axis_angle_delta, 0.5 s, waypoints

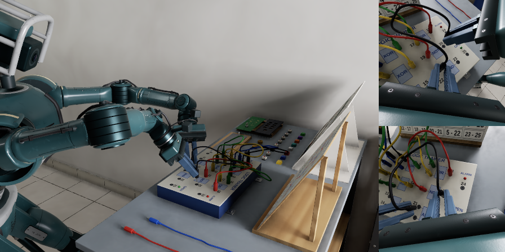R 542 -153 91, 60 -18 -78, -30 -96 0, 11. L 556 -68 85, -6 -70 -71, -100 9 -1, 11. Base. Camera 314 -1067 600, 21 91 -36, 97 -23 0

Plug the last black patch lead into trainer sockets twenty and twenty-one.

right position: 0.1 0.0 -1.7; gripper: 0.0
left position: 0.1 0.0 -1.5; gripper: 0.0
base: 0.0 0.0 0.0
